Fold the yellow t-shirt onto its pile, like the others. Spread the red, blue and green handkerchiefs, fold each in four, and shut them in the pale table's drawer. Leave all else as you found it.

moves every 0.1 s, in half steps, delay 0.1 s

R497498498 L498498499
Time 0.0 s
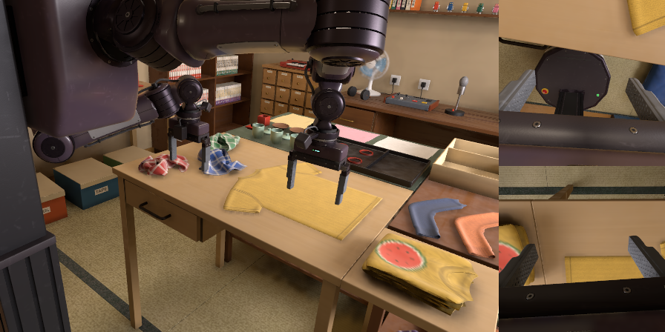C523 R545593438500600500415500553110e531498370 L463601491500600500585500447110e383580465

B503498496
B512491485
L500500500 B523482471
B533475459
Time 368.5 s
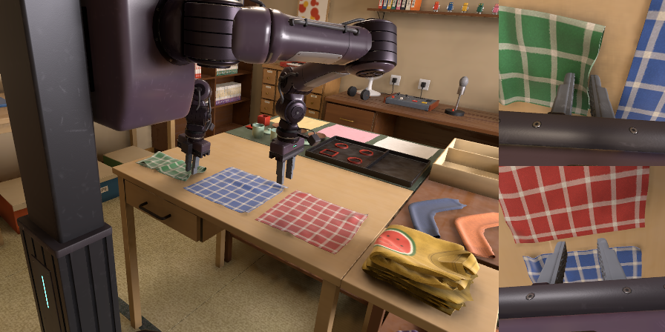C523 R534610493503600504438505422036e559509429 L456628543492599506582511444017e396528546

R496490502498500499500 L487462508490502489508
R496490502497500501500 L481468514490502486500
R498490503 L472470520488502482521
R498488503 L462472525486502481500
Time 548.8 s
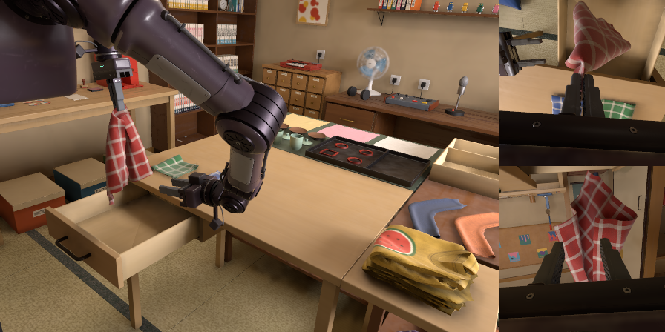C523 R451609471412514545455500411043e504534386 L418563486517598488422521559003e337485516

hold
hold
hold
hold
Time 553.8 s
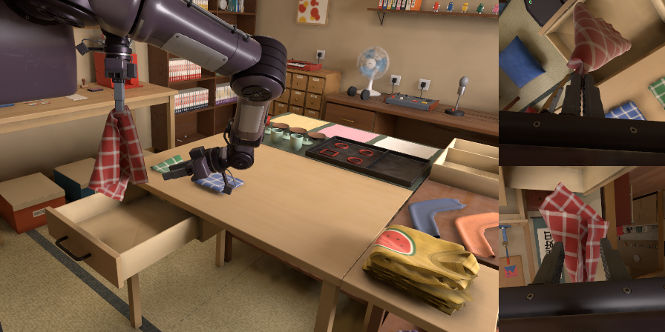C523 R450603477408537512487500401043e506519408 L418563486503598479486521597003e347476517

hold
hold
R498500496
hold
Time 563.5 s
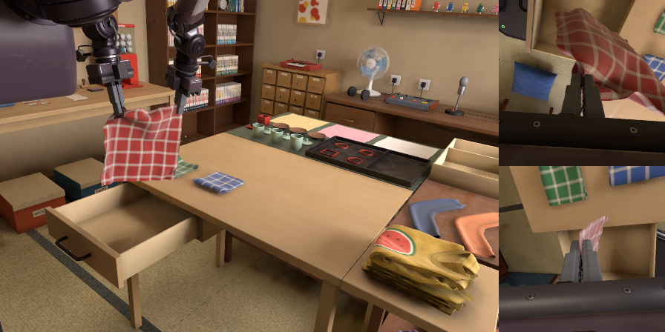C523 R450569519482595525572530437002e484468437 L418564486518598496543496590003e341475516

R484480513507494490500 L501498496501506498500
R483480511507494490500 L501498496501506498500
R486482507507494490500e473484509
R492488502 L499498497503502499500
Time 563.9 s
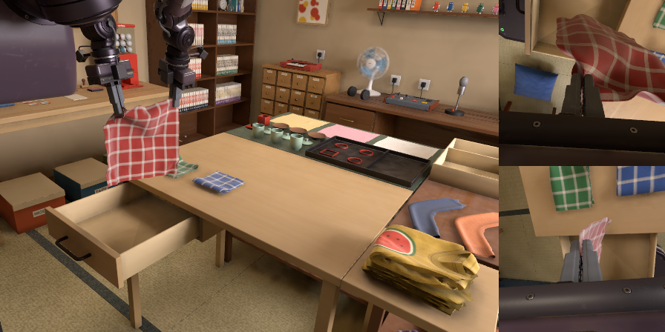C523 R446565523489595529577527442002e478464438 L418565486519598496546494588003e340475516

hold
hold
R502500497
hold
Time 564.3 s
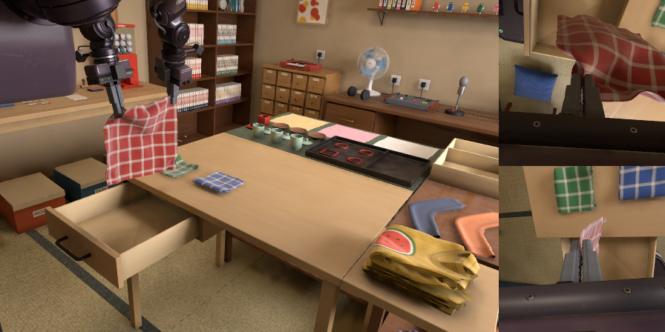C523 R446564523490595529577526442002e478463438 L418564486519598497547494588003e341475516

hold
hold
hold
hold
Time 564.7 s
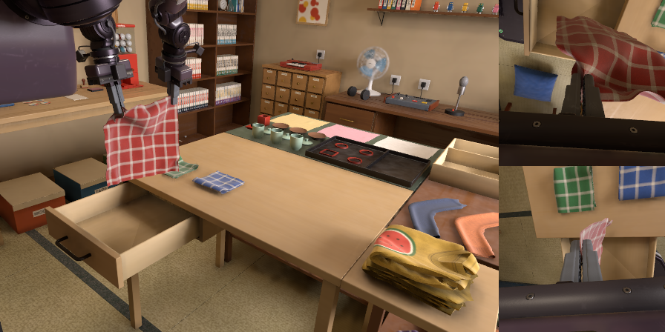C523 R446565523490595529577526442002e478464438 L418565486519598497547494588003e340475516

hold
hold
hold
hold
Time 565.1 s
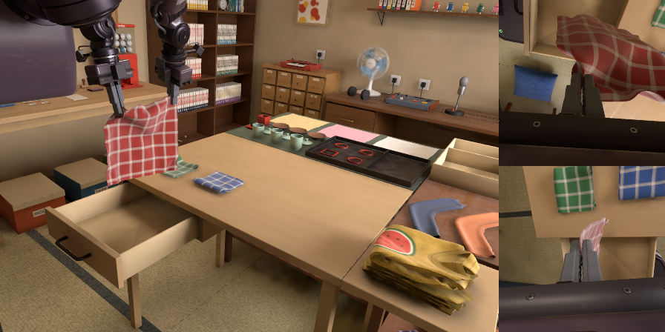C523 R446565523490595529577526442002e478464438 L418565486519598497547494588003e340475516

hold
hold
hold
hold
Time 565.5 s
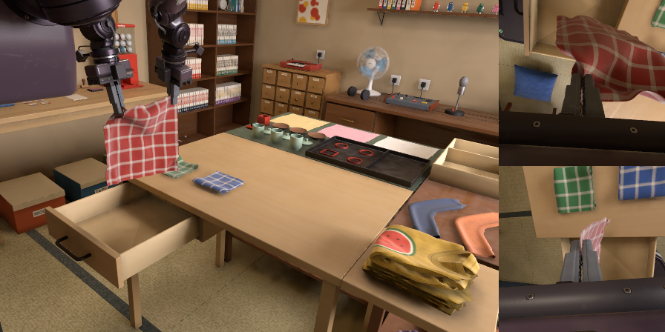C523 R446565523490595529577526442002e478464438 L418565486519598497547494588003e340475516

hold
hold
B501497500
B502488500
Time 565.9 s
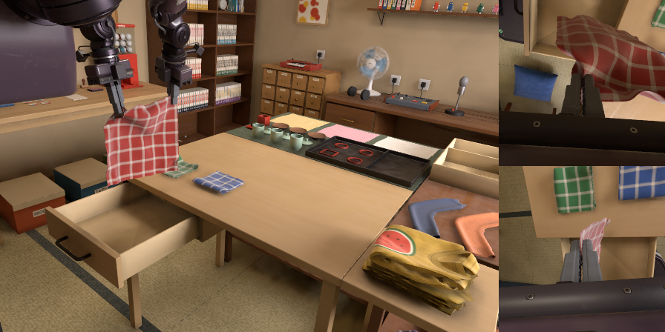C523 R446565523490595529577526442002e478464438 L418565486519598497547494588003e341475516

B505474500
B508461500
B510451500
B511445500
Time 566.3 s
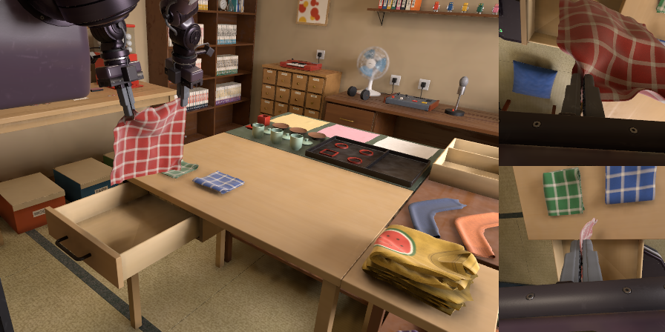C523 R460565516490595529577526442002e494463431 L433564480519598497547494588003e357475509

B512443500
B511445500
B510452500
B508462500
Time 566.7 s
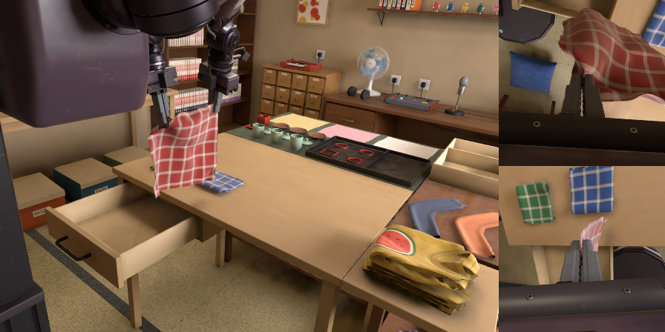C523 R484565505489595530577527442002e515464421 L456565469518598497547494588003e377475498

B505475500
B502489500
B504496500
B511495500
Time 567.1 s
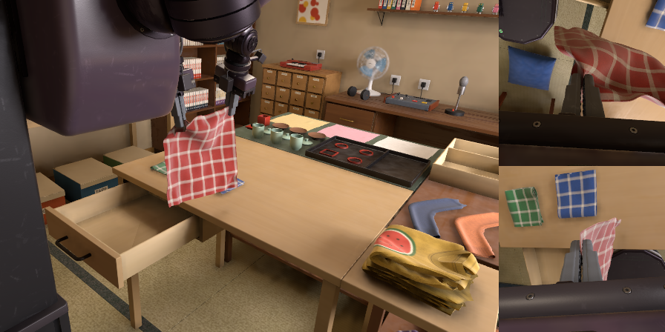C523 R490564502490595530577526442002e522464418 L463564466519598497547493588003e384475495

B520491500
B528486500
B535482500
B540479500
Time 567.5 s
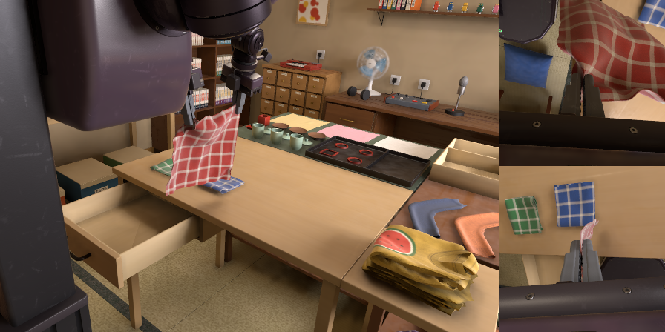C523 R501565509490595529578526442002e533464424 L474565472519598497547494588003e397475502

B542478500
L493498496 B542478500
B540480500
B536482500
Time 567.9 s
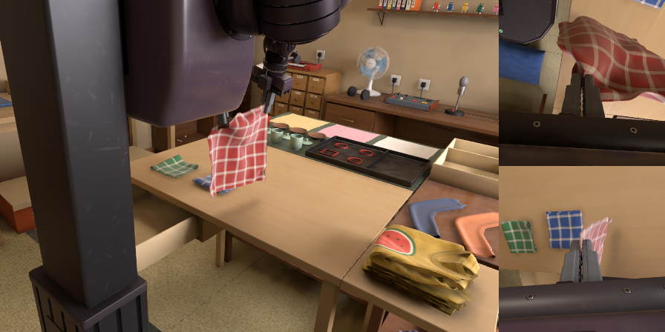C523 R520565518490595529577526442002e552463434 L493565481519598497547494588003e415475511

B530484500
B524487500
B516492500
hold
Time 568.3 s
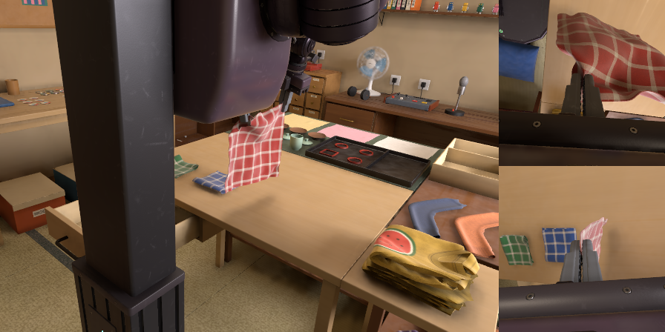C523 R532565524490595529577526442002e563463439 L504565487519598497547494588003e426475516

hold
hold
hold
hold
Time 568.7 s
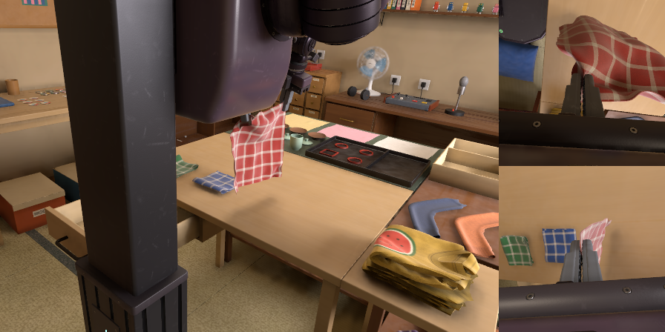C523 R530564523490595530578526443002e563463439 L503564486519598497547493588003e425475516

hold
hold
hold
hold
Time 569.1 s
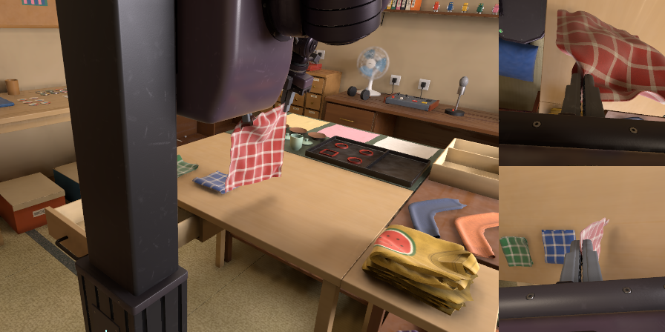C523 R532565524490595529577526442002e563464439 L504565487519598497547494588003e426475516

hold
hold
R502500497
hold
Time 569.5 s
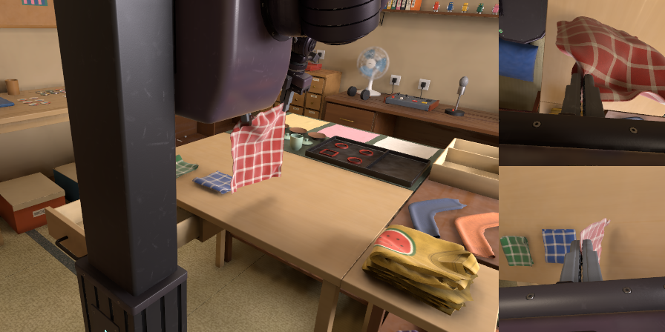C523 R531565523490595529578526442002e563464439 L503565487519598497547494588003e426475516

hold
hold
hold
hold
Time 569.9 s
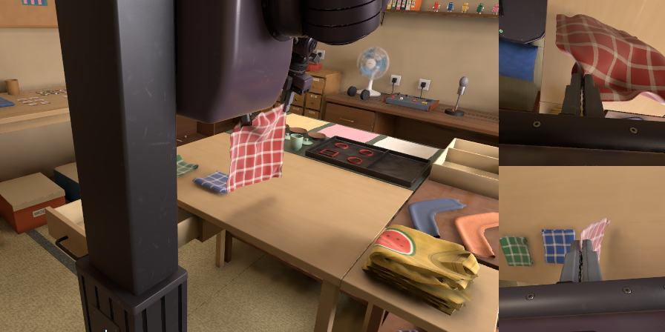C523 R531565523490595529577526442002e563464439 L504565487519598497547494588003e426475516

hold
hold
hold
hold
hold
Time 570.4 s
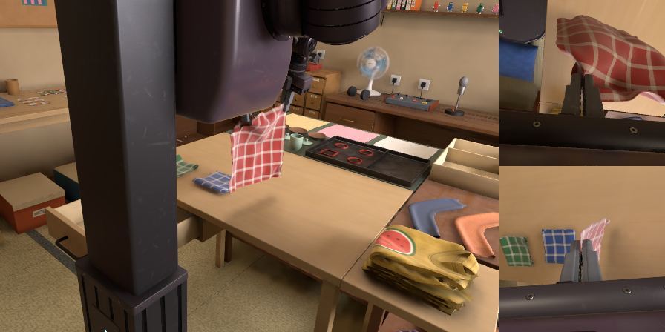C523 R531565523490595529577526442002e563464439 L504565487519598497547494588003e426475516

hold
hold
R502500497 L502500497
R504508493 L504508493
R507516490 L505518489499502502500
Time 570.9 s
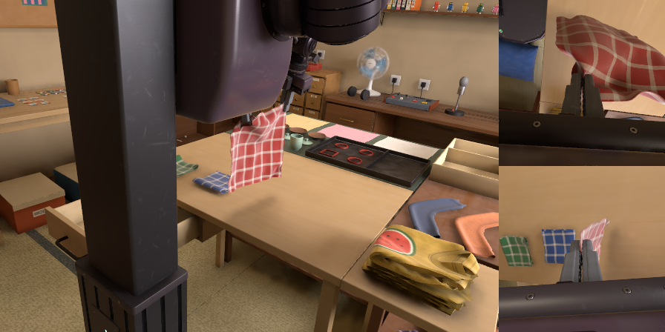C523 R531565523490595529577526442002e564464439 L504565487519598497547494588003e427475516

R508520488 L507522485
R509522487 L509522487
R509524487 L509524487497502501500
R509524487 L510524485
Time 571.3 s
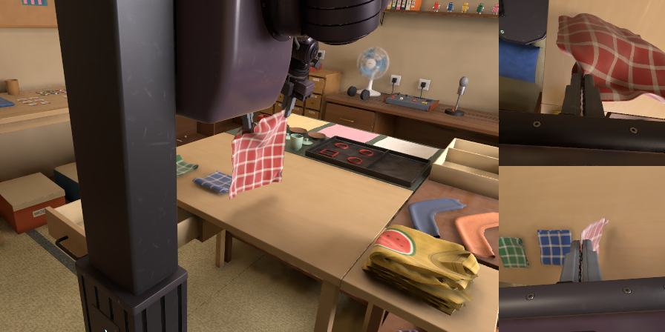C523 R533570521490595529577526442002e566467439 L505570485518598496548495588003e431478518

R511524486 L510526485
R513526484 L513526484500502500500
R514528485e517530499 L513528484
R514530485e517532499 L515528484498504499500
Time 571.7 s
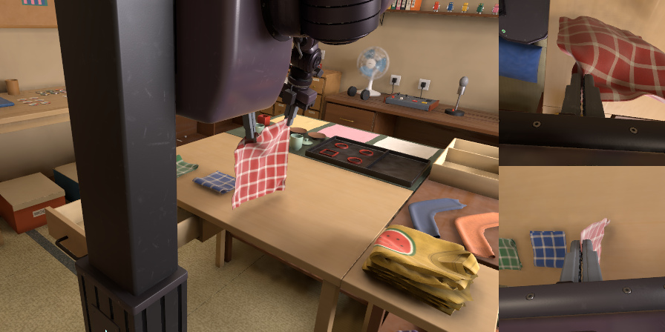C523 R536576519490595529578526442002e569471439 L508576482517598494549496587003e437481518

R517530485e512526500 L517530485498504499500
R517530485e510522499 L517530485501504498500
R517530485e510522499 L518530483501504498500
R516530482e517532496 L519532481501504498500
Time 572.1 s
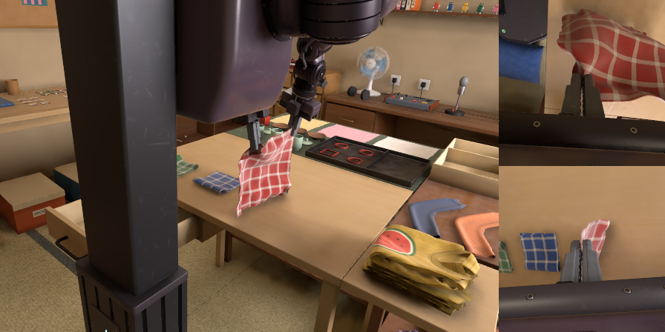C523 R539583517490595529577526442002e572475438 L512583479518598493552496586003e443485519

R519532481e522538493 L521532483
R522532481e516530494 L522532481498502499500
R524532482e513526494 L522532481498502499500
R521532483e518532490 L522532481
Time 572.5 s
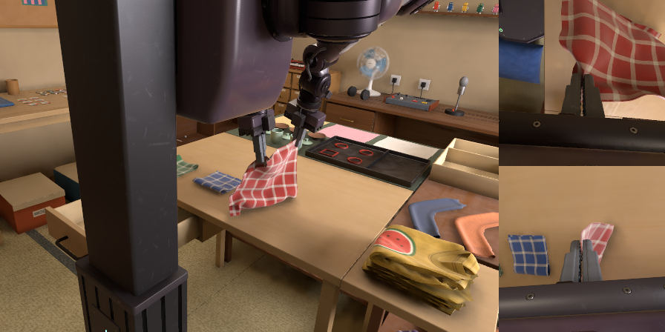C523 R544591513490595529577526442002e576481436 L516591476519598492553496585003e450490518

R519532481e519538489 L522534481
R522532481e513532492 L523532479
R525534480e514528490 L523532479
R523532479e515530488 L525532480
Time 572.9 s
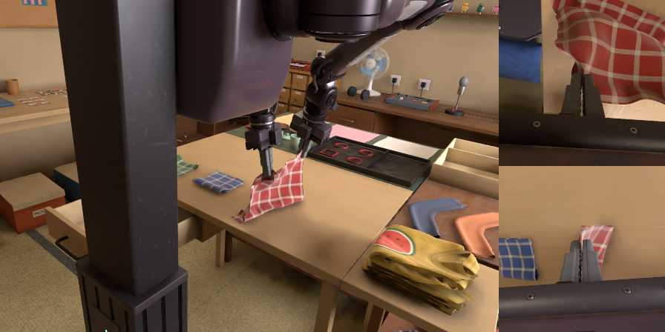C523 R549599509490595529578526442002e580488433 L522599472519598493553496585003e458496517

R523530479e517534485 L525532480499500497500
R523534479e513534487 L524532478
R525532480e510526488 L523532479
R522530481e509530489 L525532480
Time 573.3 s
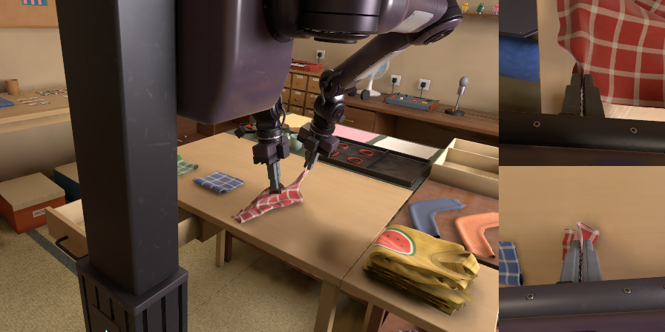C523 R554606506490595529577526442002e584494429 L527606467520598492553496585003e465502514

R523530479e513536484 L523530479
R523528479 L523528479
R525528480 L523528479498502499500
R522528481502500501500 L523528479497504501500
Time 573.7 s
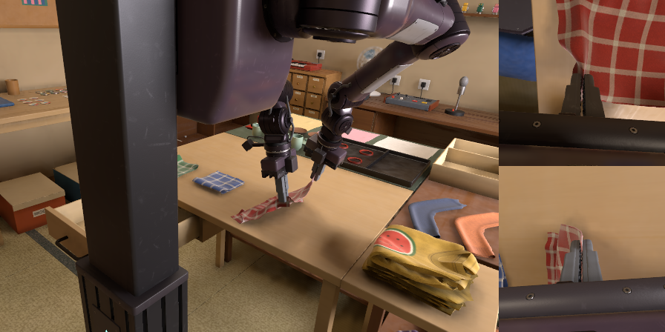C523 R559613501490595529577526442002e587499426 L533613463520598492553496584003e471507510

R520526480e510526480 L523526479499504502500
R520524480502500501500e512532474 L525524480500504500500
R524524482503500502500 L524524482500504500500
R524524482 L522524481499504502500
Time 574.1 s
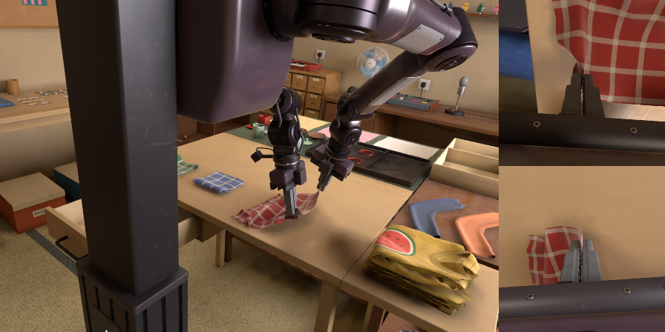C523 R565619497489595531577528443002e590505420 L539620459519598490556498583003e478511505

R519522481501500503500 L522522481
R518520483 L521520483498504499500
R518520483502500501500 L520520484498504499500
R517518485 L518520483
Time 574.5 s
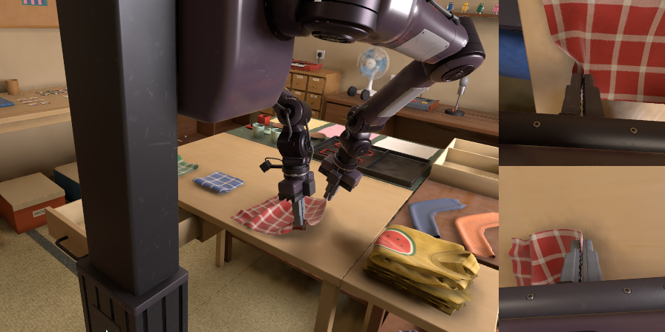C523 R570625494487594531577530443002e591507417 L544625455518598489558499581003e483515500

R518518483502500501500 L518518483500502500500
R517518485e504524483 L517516485499504502500
R516516487502500501500e503526485 L516516487501502503500
R514514485502500504500 L516514487503500502500
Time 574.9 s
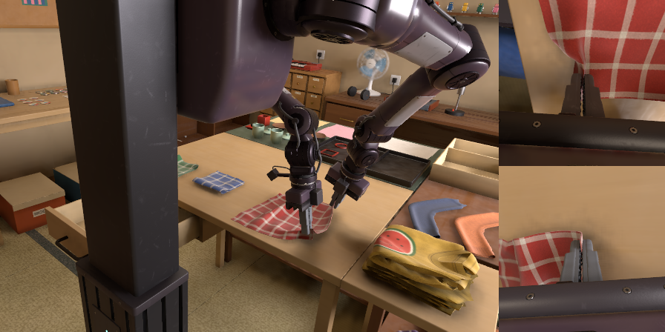C523 R574629490486594532576531443002e592511414 L548629452516598488560500580003e487519495

R513510487 L513512487503500502500
R510512488503500502500 L510510488
R506506494 L507506493502500501500
hold
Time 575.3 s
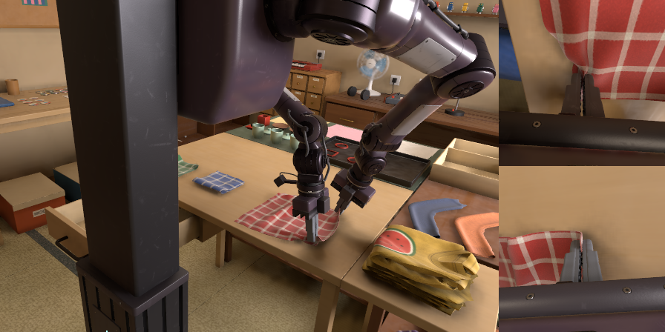C523 R577632488484593534575534444002e593513411 L552632449514598490560500580003e491520490

hold
hold
hold
hold
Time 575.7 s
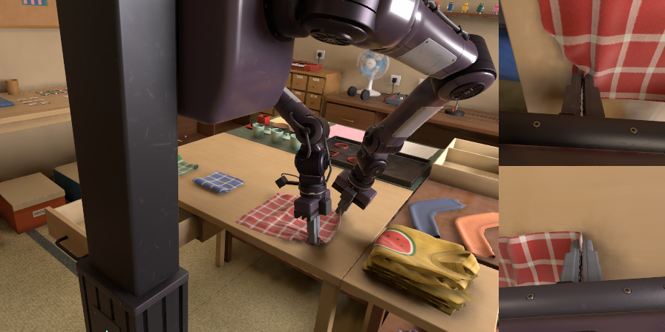C523 R577632488484592535575534444002e593513411 L552632449514598490560499580003e491520490

R497498501 L496498499
R496498502
L497498501
hold
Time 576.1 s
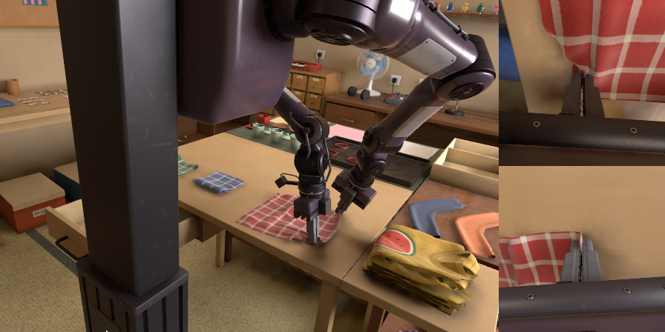C523 R577632489484592535575534444002e593513411 L552632449514598490560499580003e491520490

hold
R502498494501500506500
R505498492505498510500
R507500493507498512500 L498500499
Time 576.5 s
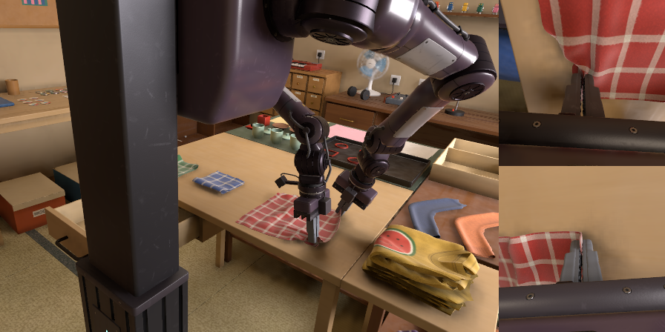C523 R578632488480591536574538445002e594514410 L552632449514598490560499580003e491520490

R507502493505500510500 L499500497499500502500
R506500494505500510500
R506498494506500509514 L497500498500500500514
R504498493504500505500 L495502497
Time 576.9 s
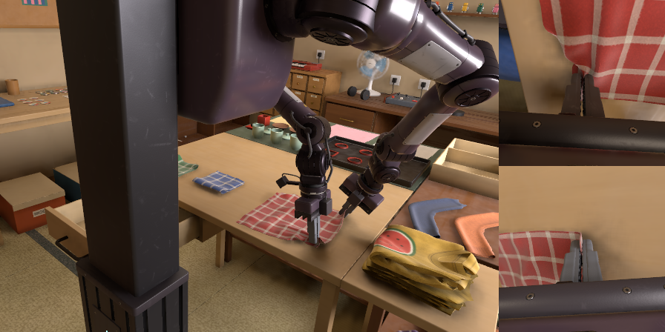C523 R580633487473588540571546447002e594515406 L552632449513599490560500580003e491521489

R502498494501500503522 L493500496500502500523
R501496496 L492498495
R502496497 L492498495500500500531
R506498494 L494498494
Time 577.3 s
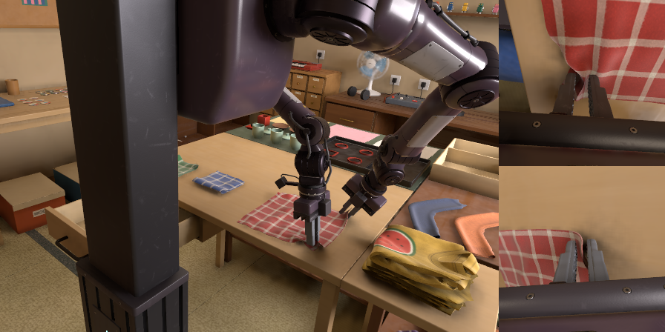C523 R580632486471587540570548447023e595515406 L551633448513599490560500580029e491521489

L494500494498500499512
R508502491 L494500494
R509500489499500497500 L493498496500498500500
R510494488496500495500 L495490497500496500500
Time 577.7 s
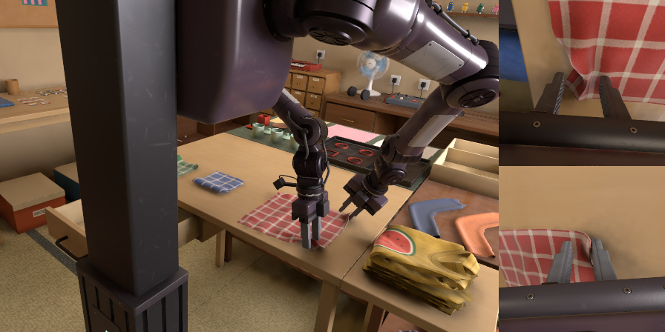C523 R582632485472587540570547447023e595515405 L550633447514598489560501580041e491521489

R510488488495500492500 L495482497500494500500
R508480491495500492500 L491480499500492500500
R510480492495500492500 L490480501499490502500
R511480490494500491500 L493480500499490502500
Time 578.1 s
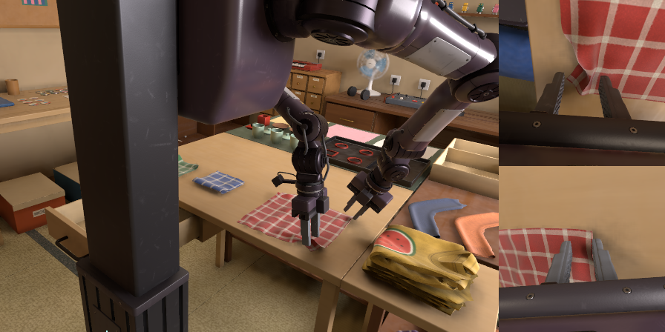C523 R585629483476590537573542445024e597511404 L549629446514599490555501584041e490520492

R511480490493500493500 L492480497499492502500
R509482489494500494500 L491480499500492500500
R508482491495500492500 L493482500498490499500
R499486497495500492500 L490490501499486502500
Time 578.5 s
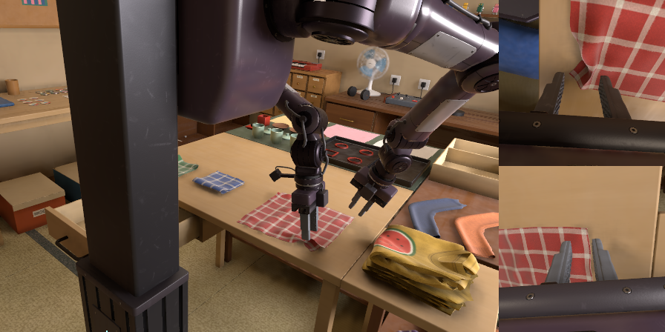C523 R588625481482593533575535444024e599507403 L548625446514598490548502587041e488518494

R488488507496500495517 L489496502499482502500
R483490508495500497500 L488500504500480500500
R481490511494498494500 L487500506500478500500
R481490511494498494500 L486500507502476501500
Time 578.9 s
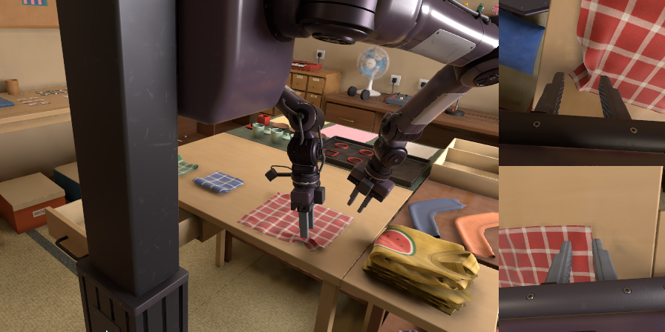C523 R585623483485594530576530443024e598505406 L546625447515599491535503594041e486520495

R479490510494500494500 L484500506502474501500
R478492512494500494500 L484500506500472500500
R478494512495500492500 L484500506500470500500
R479494515494500491500 L483500508501468503500
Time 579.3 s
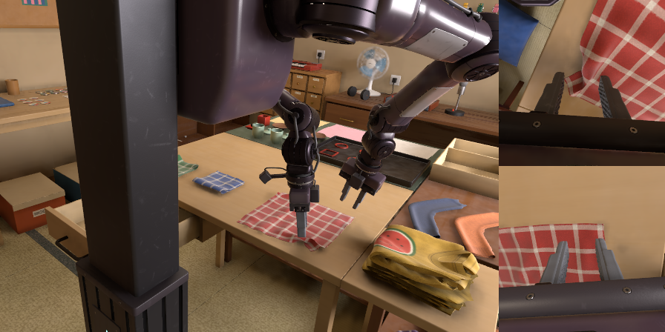C523 R581621485490596526578524442041e595504411 L543625449515599495514503599041e482522497

R476494515493500493500 L480500509501468503500
R476494515493500493500 L480500509500466500500
R476496515494500491500 L482500510502466501500
R476496515494500491500 L480500509501466503500
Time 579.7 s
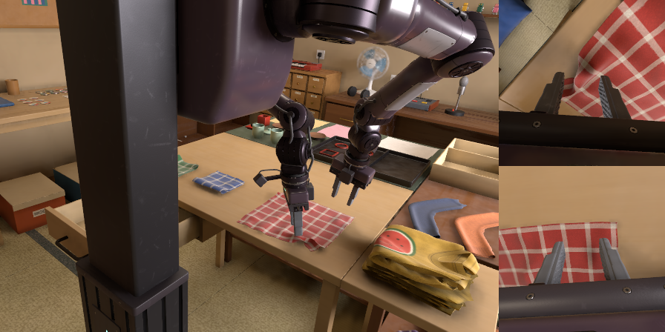C523 R576621489495598521579516441041e591504418 L539625451514599500487502599041e479525498

R474498514494500494500e473500537 L482500505499466502500
R474500514496500495500 L480502509502466501500
R476502515496500495500 L480502509502466501500
R476504515494500494500 L481500507502466501500
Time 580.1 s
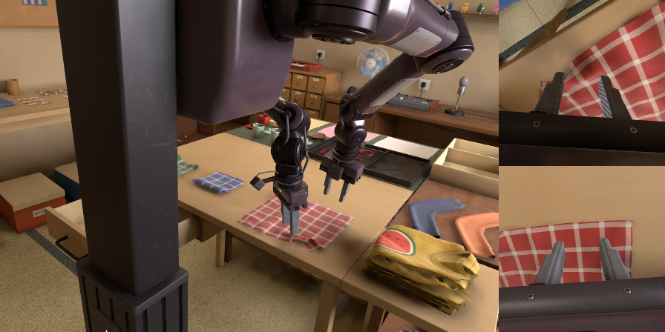C523 R571621493499599517580511440041e586504425 L535626453513599503462502592041e475528498

R476506515494500494500 L483500508502468501500
R477506514496500495500 L481500507499470502500
R478506512496500495500 L482500505499470502500
R481508511 L484500506502470501500
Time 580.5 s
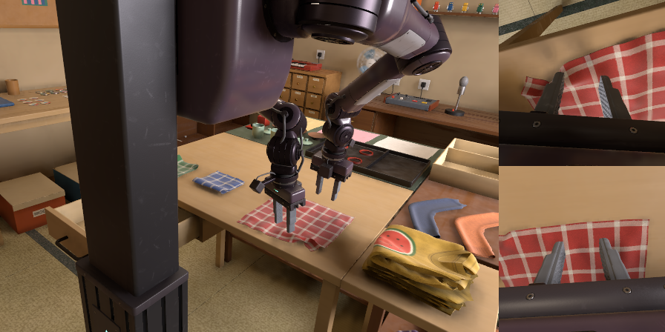C523 R566623496503599513580505440041e580506431 L532626455511599506440501580041e472531498

R481508511497500498500 L484500506502472501500
R482508510496500495500 L485500505502476501500
R482508510 L488500504502478501500
R483508508498500496500 L488500504500478500500
